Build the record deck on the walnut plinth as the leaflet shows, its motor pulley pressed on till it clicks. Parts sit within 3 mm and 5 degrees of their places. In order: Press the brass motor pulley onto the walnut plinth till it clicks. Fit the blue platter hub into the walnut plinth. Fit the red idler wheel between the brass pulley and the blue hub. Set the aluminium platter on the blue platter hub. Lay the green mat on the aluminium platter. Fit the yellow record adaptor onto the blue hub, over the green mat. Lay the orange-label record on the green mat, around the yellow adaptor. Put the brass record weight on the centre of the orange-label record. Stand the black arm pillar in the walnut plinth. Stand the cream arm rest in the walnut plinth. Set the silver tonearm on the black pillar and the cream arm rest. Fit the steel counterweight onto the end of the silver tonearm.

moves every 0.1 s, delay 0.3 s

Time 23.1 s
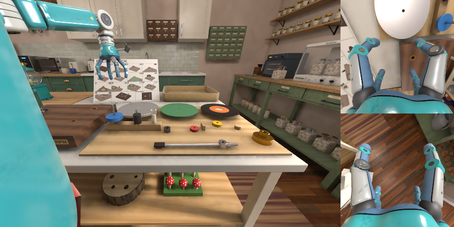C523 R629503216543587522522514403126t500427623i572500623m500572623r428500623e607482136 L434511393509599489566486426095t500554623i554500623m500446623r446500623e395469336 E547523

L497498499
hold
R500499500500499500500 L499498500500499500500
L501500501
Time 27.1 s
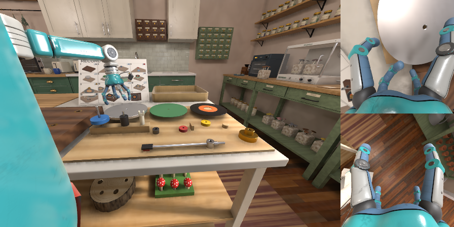C523 R629503216543587522523514404126t500427623i572500623m500572623r428500623e607482136 L433540394509599490566486426077t500597607i554500623m500508599r446500623e394484335 E547523

L500512500m500504493
L500512500t500503497m500504493
L499509500m500503493
L500506499t500503497m500503493
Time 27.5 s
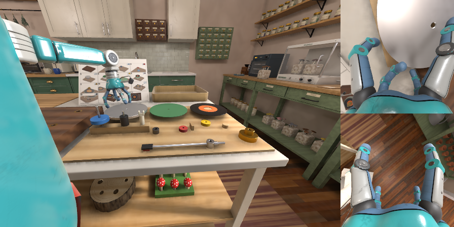C523 R629503216543587522523514404126t500427623i572500623m500572623r428500623e607482136 L433546395509599490566486426072t500599606i554500623m500513590r446500623e396487336 E547523

L503503496t500503497m500502494
L506500493t500503497m500501495
L506498492
L505498493t500501500
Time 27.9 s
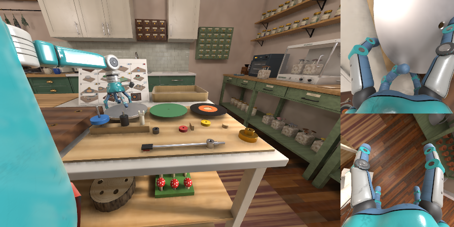C523 R629503216543587522523514404126t500427623i572500623m500572623r428500623e607482136 L433550395509599490566486426071t500601603i554500623m500517583r446500623e396489336 E547523

L505499494t500499501
L505499494i498500500
L505498493i497500500e498503498
L505498493t500501499i496500500r501500500
